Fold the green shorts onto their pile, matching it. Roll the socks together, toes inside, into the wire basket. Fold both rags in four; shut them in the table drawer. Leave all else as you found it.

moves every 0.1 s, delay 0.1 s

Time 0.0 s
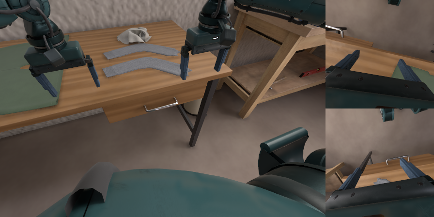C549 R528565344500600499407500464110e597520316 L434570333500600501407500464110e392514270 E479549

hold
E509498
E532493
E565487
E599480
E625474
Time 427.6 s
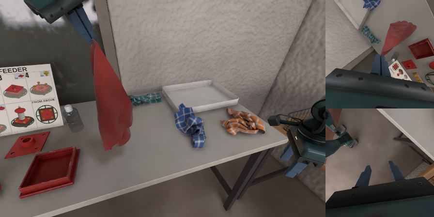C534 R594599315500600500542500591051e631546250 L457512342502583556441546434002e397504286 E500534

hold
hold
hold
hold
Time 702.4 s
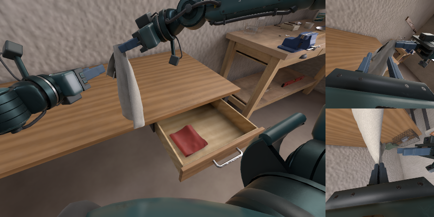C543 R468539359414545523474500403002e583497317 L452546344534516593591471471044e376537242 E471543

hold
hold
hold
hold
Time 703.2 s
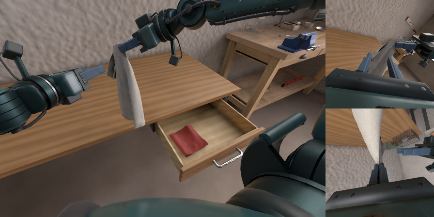C543 R468539359414545523474500403002e583497317 L452546344534516593591471471044e376537242 E471543

hold
L500501502501500502500
L501502503501500505500e501503503
L501503505502501507500
L501504506502501509500e503508505
L501504507502501510500e504507507
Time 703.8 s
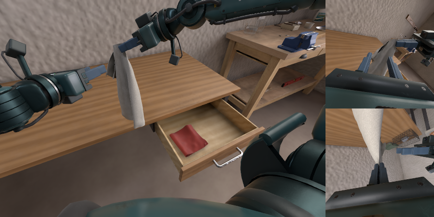C543 R468538359414545523474500403002e583497317 L452546345534516593593477470044e377538243 E471543

Re500500500 L502505507502500511500e504507507
L502504507502500511500e504506507
L501502507502501510497e504506506
L501506507502501510500e504508506
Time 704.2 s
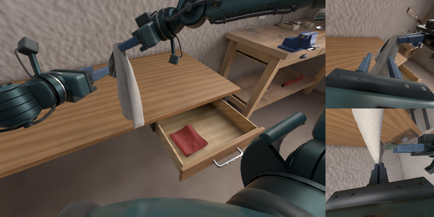C543 R468538359414545523474500403002e583497317 L453548348532518593595492469044e379541246 E471543

L501505507503501511500e504507506
L501504507503501511500e504502506
L501504507502500510500e504499506
L502503507502500510500e504494507
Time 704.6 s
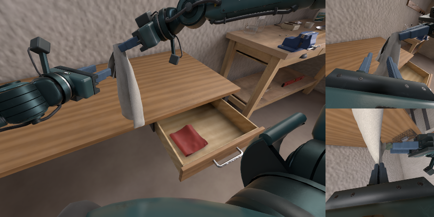C543 R468538359414545523474500403002e583497317 L453550351530520593594508468041e380543249 E471543

L502505506502501510500e504496506
L501504505501501508500e503495505
L500501504501500506500
L500502502
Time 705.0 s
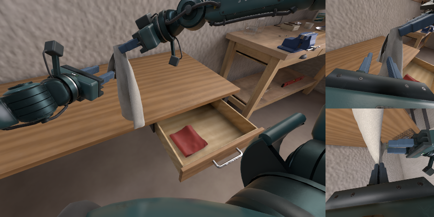C543 R468539359414545523474500403002e583497317 L454552353528521594592521467041e382542251 E471543

hold
R500500500
hold
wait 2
L498497496499501499500
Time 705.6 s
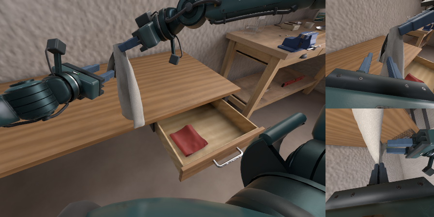C543 R468538359414545523474500403002e583497317 L454552354527522594592524468041e382540252 E471543

L496494492497502497500
L493491487494503495500
L492489484492503493500
L492488483491504492500
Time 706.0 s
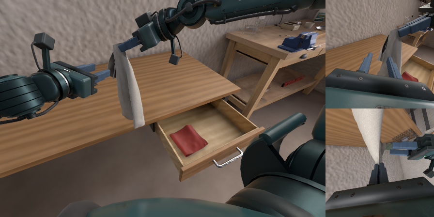C543 R468538359414545523474500403002e583497317 L452549350531526591592517464041e380537248 E471543

L493488484490504492500e492470481
L494488486490504492500e495466482
L496488488490504493500e499468486
R500500500500499500500 L499489491491506496500e503466489
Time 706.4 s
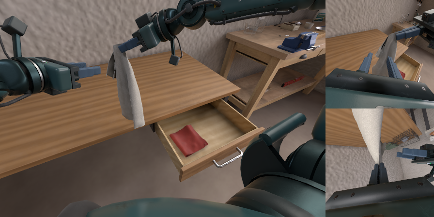C543 R468538359414545523474500403002e583497317 L449544344540534585590501457041e377525241 E471543

R500499499500498500500 L501489494492508500500e507464493
R501500498500497500500 L501489496493509503500
R501500496500496500500 L501488496493509505500
R501500495500496500500 L502489495493510505500
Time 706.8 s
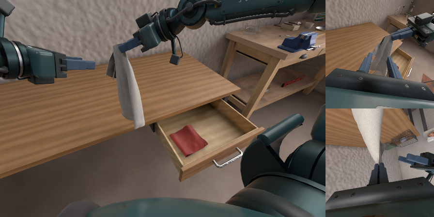C543 R468538358413545520477500403002e584499318 L448540341548543577585497448041e379513237 E471543

R501500494500496500500 L503489495493511505500
R501501493500496500500 L502490495493511505500
R502500492500496500500 L502489496494511505500
R502500492500496500500 L501490496494510505500
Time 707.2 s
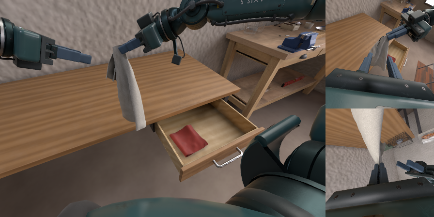C543 R468539356412545515483500401002e586503319 L449535339555554564577497436041e379514240 E471543

R502500492500496500500 L501491496493510505503
R502500493500496500500 L501492496493510505500
R502500492500496500500 L501494497494510505500
R501500492500496500500 L501495496494510505500
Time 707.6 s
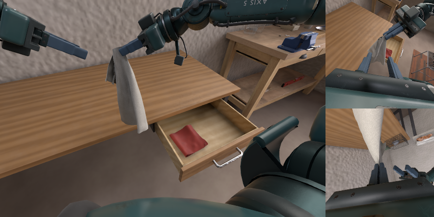C543 R469538352411545510489500401002e588505319 L450531338559563550567496426044e382513244 E471543

R501500493500496500500 L501496496494510505500
R502500494500496500500 L501497497495510506500
R502500494500496500500 L501498499497511507500
R501500493500496500500 L503499499499511508500
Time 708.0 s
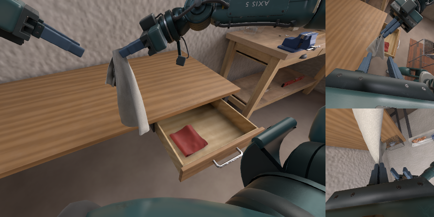C543 R470538349411545505494500400002e589508319 L450530336560572536556495417044e386512250 E471543

R501500493500495500500 L505499500499510508500
R502500493500495500500 L506498501498510507500
R502500494500496500500 L507498502498510507500
R501500494500496500500 L508499502499510507500
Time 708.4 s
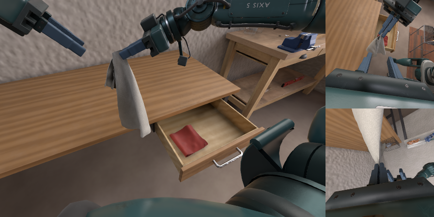C543 R470539347411545499501500400002e590510320 L452529336557579525542498409044e392510256 E471543

R501500493500495500500 L509500503499510508500
R502500493500495500500 L510500504499511508500
R502500494500496500500 L511500504498511507500
R501500494500496500500 L512500504498510507500
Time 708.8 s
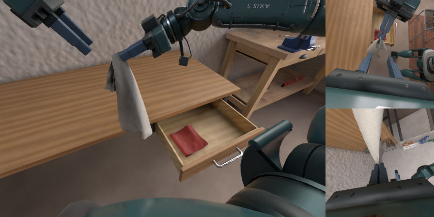C543 R471538344411545494507500400002e591512320 L456529338551585515528500404044e400507262 E471543

R501500494500495500500 L511500504499510507500
R501500495500496500500 L510500504499508506500
R501500496 L507500503499506504500
R500500497500499500500 L504500502
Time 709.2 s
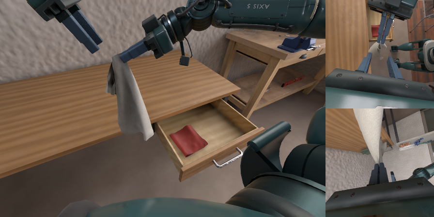C543 R471539341412545489513500401002e591513320 L461529339544589507515500401044e410505268 E471543

L501500501500501501500
hold
L499500500
hold
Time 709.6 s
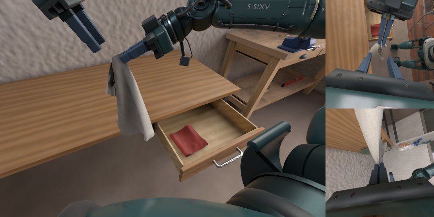C543 R471539341412545488514500401002e591513320 L461529339543590506513500401044e413505269 E471543

hold
hold
hold
hold
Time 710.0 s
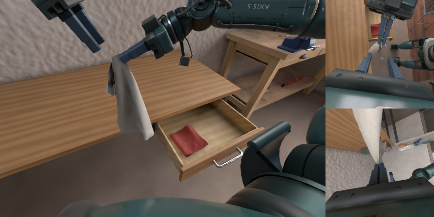C543 R471539341412545488513500401002e591513320 L461529339543590506513500401044e413505269 E471543

hold
hold
hold
hold
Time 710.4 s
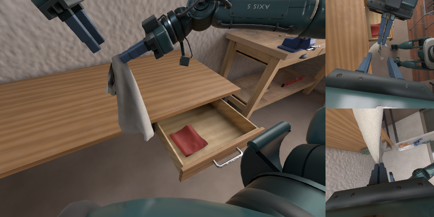C543 R471539341412545488514500401002e591513320 L461529339543590506513500401044e413505269 E471543

hold
hold
hold
hold
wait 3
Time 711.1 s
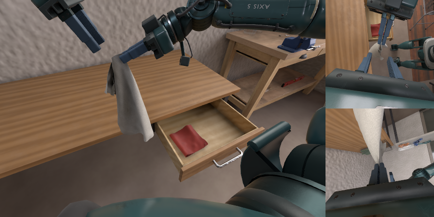C543 R471539341412545488514500401002e591513320 L461529339543590506513500401044e413505269 E471543

hold
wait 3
L503502501
L505504503
L508507504
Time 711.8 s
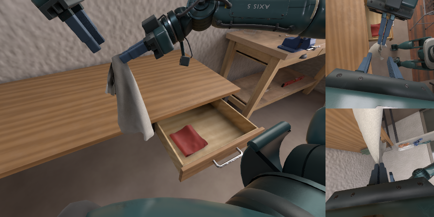C543 R471539341412545488514500401002e591513320 L461529340543590506513500401044e413505269 E471543

L509509505
L510511504
L510512504
L509512504
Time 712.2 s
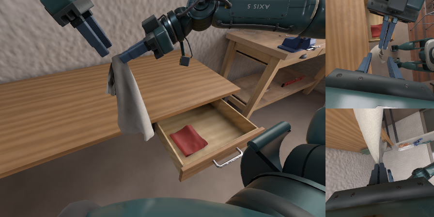C543 R471539341412545488513500401002e591513320 L465533341543590506513500401044e415506271 E471543

L508513503
L507513501e500502501
L506514501
L505511500
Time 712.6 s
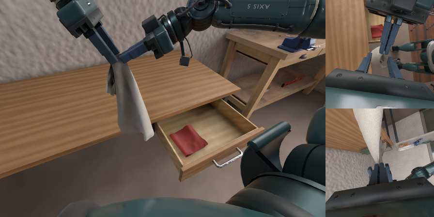C543 R471539341412545488514500401002e591513320 L469538343543590506513500401044e416508272 E471543

L503508500
L501504500
hold
hold
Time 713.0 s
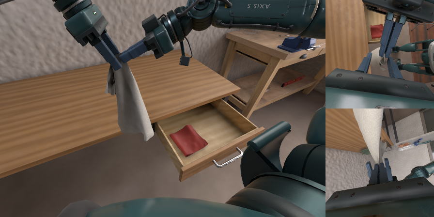C543 R471538341412545488513500401002e591513320 L470542343543590506513500401044e415509273 E471543

hold
L501500498500500500486
L501500497500500500460
L500499498500500500460
hold
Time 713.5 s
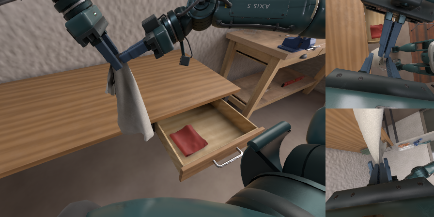C543 R471538341412545488514500401002e591513320 L470542342543590506513500401032e415509272 E471543

L500500500
hold
hold
hold
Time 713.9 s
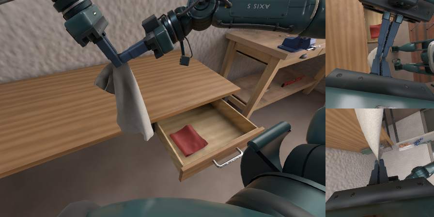C543 R472539342412545489513500401002e591513320 L470542342543590505513500401003e414509272 E471543

hold
hold
hold
hold
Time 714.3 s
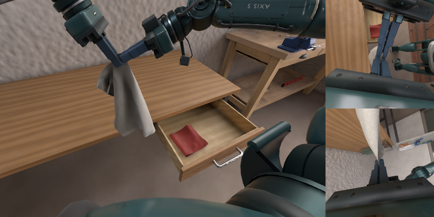C543 R471539342412545489513500401002e591513320 L470542342543590505513500401003e414509272 E471543

hold
hold
hold
hold
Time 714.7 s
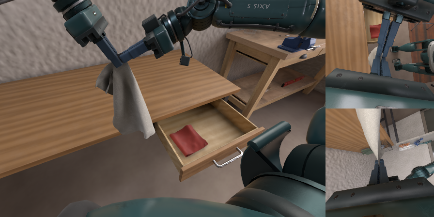C543 R471539342412545489513501401002e591513320 L470542342543590505513500401003e414509272 E471543

hold
hold
hold
hold
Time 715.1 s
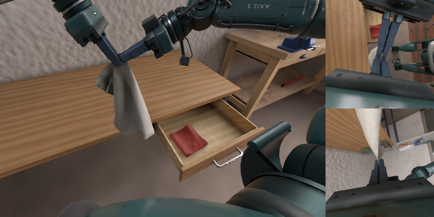C543 R471539342412545489513501401002e591513320 L470542342543590505513500401003e414509272 E471543

hold
hold
hold
hold
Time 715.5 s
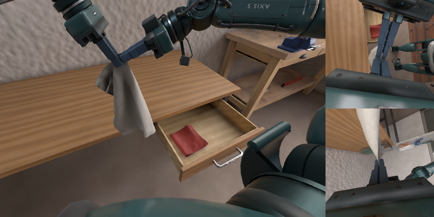C543 R471539342412545489513501401002e591513320 L470542342543590505513500401003e414509272 E471543

hold
hold
hold
hold
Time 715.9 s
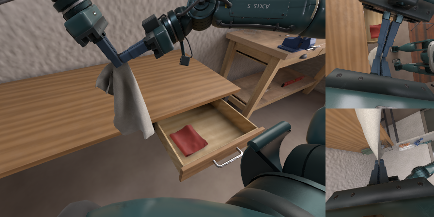C543 R471539342412545489513501401002e591513320 L470542342543590505513500401003e414509272 E471543

hold
hold
R500500500500500500500
hold
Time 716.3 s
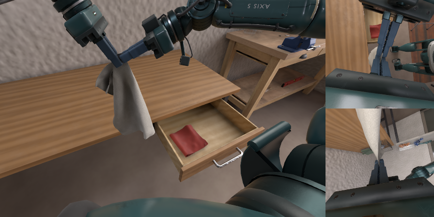C543 R472539342412545489513501401002e591513320 L470542342543590506513500401003e414509272 E471543

hold
hold
R500500500500500500500
hold
hold
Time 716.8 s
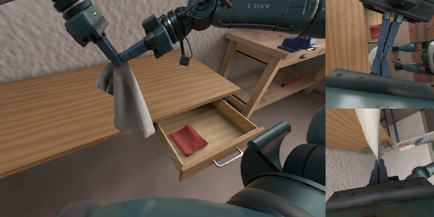C543 R471539342412545489512501401002e591513320 L470542342543590506513500401003e415509272 E471543

hold
R500500500500500500532
hold
hold
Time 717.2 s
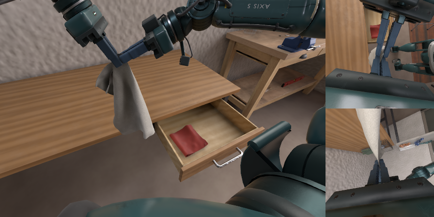C543 R471539342412546489512501401012e591513320 L470542342543590506513500401003e415509272 E471543

hold
hold
hold
hold
hold
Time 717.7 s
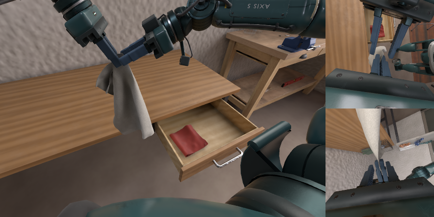C543 R471539342412545489512501401034e591513320 L470542342543590506513500401003e415509272 E471543

hold
hold
R505497499500499500503 L498498499
R511493498499498501507 L496497497
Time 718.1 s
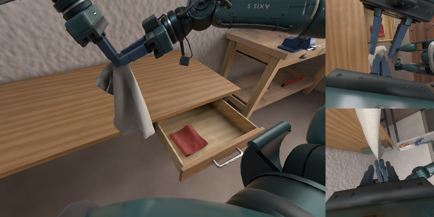C543 R472539342412546489512501401035e591513320 L470542342543590506513500401003e415509272 E471543

R518489500499498501500 L494494497
R521489503500499500505 L491492497
R520491501500501501500 L487488495502500501500
R517495497500502503504 L484484493503500502500
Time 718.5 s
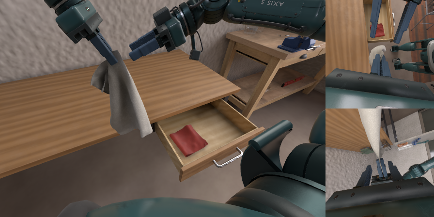C543 R479534342411545487514500401046e595516318 L467539341543590506513500401003e413508271 E471543

R512501495500503505500 L484481493505499503500
R508505494500504506500 L484479493506498503500
R506508494500504506500 L485478494506499503500
R505508493500503506504 L485477494505499503500
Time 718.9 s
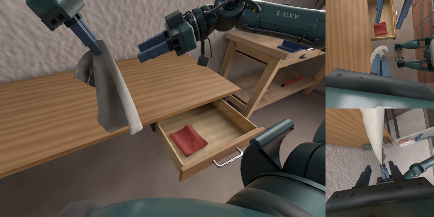C543 R484535340408538492509501400050e602522313 L460531338539591514515508401003e408504266 E471543

R505510494499503506500 L486477494505499503500
R505511494499503506503 L487476494505499503500
R504512494500503505500 L487476494505499503500
R504512495500503505500 L487476494505498503500
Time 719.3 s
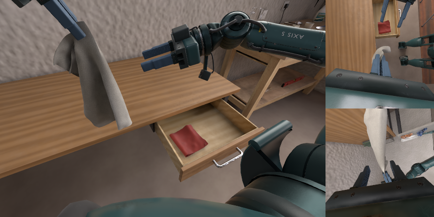C543 R486539338405530496504501400057e607528309 L454521335535591521516516403003e405499261 E471543

R504513495500503505500 L487476494505498503500
R504513495500503505505 L487476495505499503500
R504514495500503505500 L488475495505499503500
R504515496499504505500 L487475495505499503500
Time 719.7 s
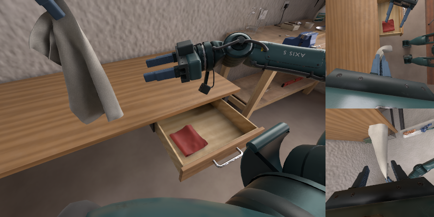C543 R488544335403523501500501400062e610534306 L449511333531591528517524404003e404495256 E471543

R503515496499504505500 L488475495505499503500
R503514496500503506506 L488475496506498503500e501487488
R502514496500503507500 L489476496506498503500
R502514497500504508504 L490477496507498504500
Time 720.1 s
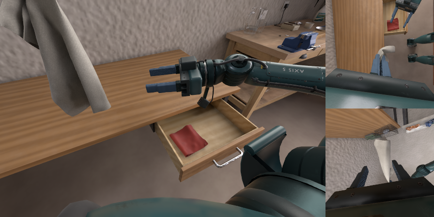C543 R489551334401515506494500400068e613538302 L444500331526590536518532407003e404490252 E471543

R501513498500504507500 L492482497506499503500
R500509500501503507500e500501501 L495488498504499502500
R499506500502502507500e498498504 L496491499503499502500
R499506500502503508500 L497491500
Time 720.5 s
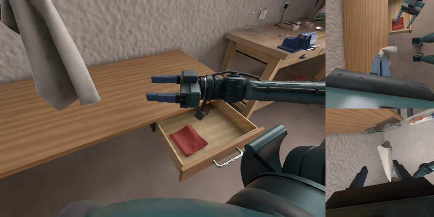C543 R489556333401505511489500401072e614541300 L441493330522588542518539410003e404487248 E471543

R498506500502503510500 L497491499502500501500
R497506500503503511505e491492515 L498491499502500501500
R495507501503504512500e487495520 L497490499502499502500e502500499
R493507499503505512507 L497490499502499502500e503495497
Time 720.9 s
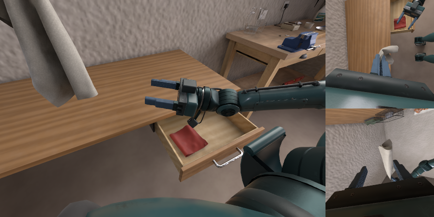C543 R488558332401491514486501401077e611538304 L439489329520587545518542411003e405485247 E471543

R491508498503505514500 L497490499502499501500e502494495
R489508497504504513503e474507530 L496491498502500501500e502495496
R488507495504504512500e473514526 L497491499502500501500
R487507494503504513503e473519525 L498491499502500501500
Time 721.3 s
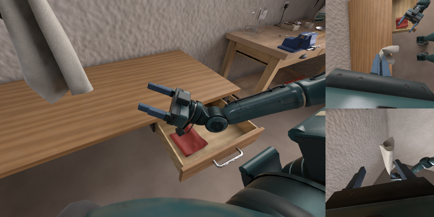C543 R484562331406472518480503402084e603538315 L438486329518586547518544412003e406484246 E471543

R486506493503503513500e471522523 L498492499502499501500
R485507493503503513500e470526520 L497493499502499502500
R484507492503504513500 L498492499503499502500
R482507492503504513506 L498493499
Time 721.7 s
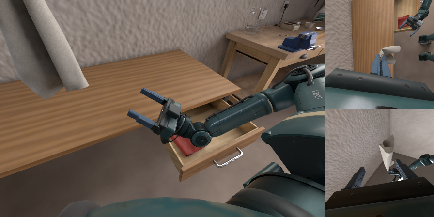C543 R478564328414454521474503403087e590547325 L437482328516585550517547413003e407482246 E471543

R481506491503503512500 L498494500502500501500
R480506491503503512500 L498495500502500501500
R480506492503503512500 L499495500502499501500
R478506492503503512505 L499496499502499501500
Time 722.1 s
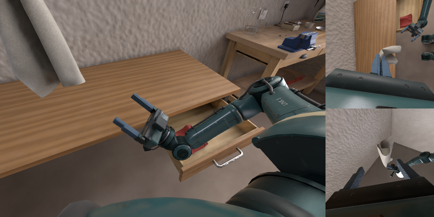C543 R470567324425438523469502405093e574559331 L436479328515584552517550415003e408481245 E471543

R478506491503503512500e458525501 L499497500502500502500
R478506491503503512500e458523498 L499498500502500502500
R482504493502503510500 L500498500502499501500
R487503495501502507500 L500499500
